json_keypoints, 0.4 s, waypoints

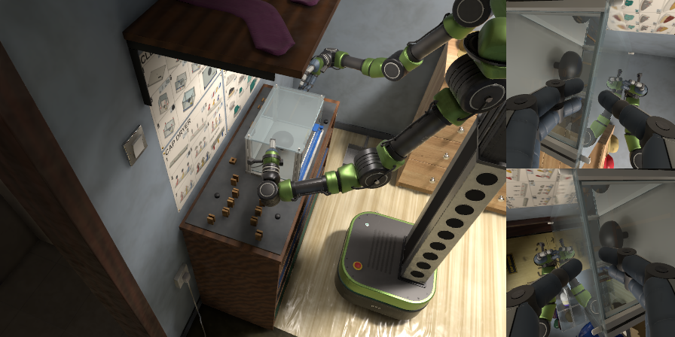R 626 -207 1036, 28 87 -41, -9 -40 -91, 22, tips 0 -18 145, 12 17 147, -12 26 149. L 625 206 1036, 27 -87 -41, 10 -40 91, 16, tips 0 17 145, 12 -15 147, -12 -17 146. Base. Camera 326 1165 2105, 24 -60 -76, -93 -36 0
{"right": {"points": [591.7, -311.3, 1085.3, 627.5, -198.8, 1055.4, 623.6, -215.5, 1017.2], "thumb": [0.0, -17.5, 145.4], "index": [11.5, 16.5, 146.7], "middle": [-11.5, 26.3, 149.1]}, "left": {"points": [592.5, 310.8, 1085.0, 626.7, 199.2, 1052.1, 623.3, 213.4, 1019.7], "thumb": [0.0, 16.6, 145.0], "index": [11.5, -15.5, 146.6], "middle": [-11.5, -16.6, 146.5]}, "base": [0.0, 0.0, 0.000]}

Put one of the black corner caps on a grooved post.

{"right": {"points": [571.3, -342.0, 1091.0, 606.7, -230.5, 1058.4, 603.3, -245.1, 1025.2], "thumb": [0.0, -17.7, 145.4], "index": [11.5, 16.6, 146.7], "middle": [-11.5, 16.7, 147.0]}, "left": {"points": [572.9, 343.5, 1090.4, 607.0, 231.9, 1057.2, 603.6, 245.9, 1025.2], "thumb": [0.0, 16.9, 144.9], "middle": [-11.5, -16.0, 146.3]}, "base": [0.0, 0.2, 0.000]}
